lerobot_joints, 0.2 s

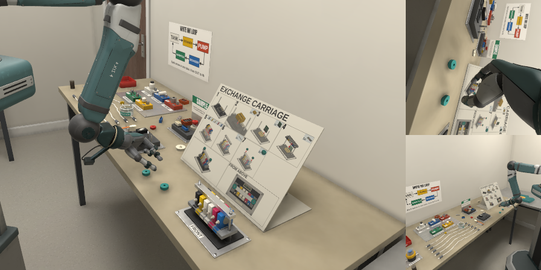R joints 49 76 130 -87 -63, 311 -322 66, -3 -78 -63, 100 -6 2, 25, tips 15 19 125, 15 75 126, 6 43 74. Torso joints 836. Base. Camera -479 -528 541, 90 8 -42, 12 -99 7
{"j1.pos": 48.9, "j2.pos": 75.6, "j3.pos": 130.1, "j4.pos": -86.5, "j5.pos": -62.9, "grip.pos": 26, "thumb_x.pos": 15.3, "thumb_y.pos": 19.2, "thumb_z.pos": 124.5, "index_x.pos": 15.1, "index_y.pos": 74.5, "index_z.pos": 125.6, "middle_x.pos": 6.0, "middle_y.pos": 43.2, "middle_z.pos": 73.9, "t1.pos": 835.5, "forward.pos": 0.0, "left.pos": 0.0, "turn_left.pos": 0.0}

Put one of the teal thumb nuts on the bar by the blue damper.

{"j1.pos": 42.9, "j2.pos": 81.1, "j3.pos": 127.4, "j4.pos": -90.4, "j5.pos": -65.3, "grip.pos": 26, "thumb_x.pos": 15.5, "thumb_y.pos": 19.2, "thumb_z.pos": 124.6, "index_x.pos": 14.8, "index_y.pos": 74.7, "index_z.pos": 125.6, "middle_x.pos": 6.2, "middle_y.pos": 43.2, "middle_z.pos": 73.2, "t1.pos": 835.6, "forward.pos": 0.0, "left.pos": 0.0, "turn_left.pos": 0.0}
